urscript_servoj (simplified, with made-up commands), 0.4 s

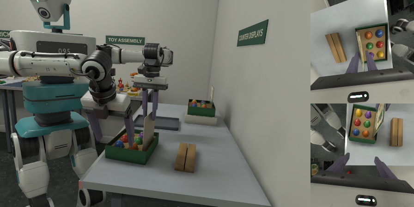R joints 87 7 -84 48 109 -89 -83, 536 15 921, -24 34 -91, 82 57 0, 100. L joints 91 49 -85 105 92 -95 1, 452 225 938, 1 0 -100, -82 -57 0, 26. Torso joints 337. Base. Camera 1097 -320 1200, -73 64 -24, 65 76 5
right: servoj([1.5206, 0.1169, -1.4739, 0.8455, 1.9032, -1.5535, -1.4476])
right: rq_move(56)
left: servoj([1.5906, 0.8541, -1.4840, 1.8343, 1.6051, -1.6633, 0.0152])
left: rq_move(203)
set_torso([0.337])
set_base([0.000, 0.000, 0.0000])

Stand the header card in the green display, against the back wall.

left: servoj([1.6794, 0.9253, -1.4025, 1.9379, 1.7256, -1.7858, 0.0670])
left: rq_move(133)
set_base([0.000, 0.000, -0.0004])
